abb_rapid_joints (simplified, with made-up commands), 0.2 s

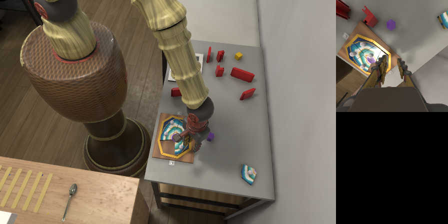R joints 35 32 38 84 0 25 -73, 495 -323 941, 0 0 -100, 61 -79 0, 33. Torso joints 418. Base. Camera 398 -677 1792, 0 51 -86, 100 1 0
MoveAbsJ [34.9,32.2,38.3,83.7,0.0,25.4,-72.7], v10, fine, tool0;
g_MoveTo 32.8;
Set_torso [418.0];
Set_base [0.0,0.0,0.0];

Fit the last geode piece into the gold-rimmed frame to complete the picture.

MoveAbsJ [33.7,37.8,34.7,76.5,-0.1,30.7,-63.0], v300, fine, tool0;
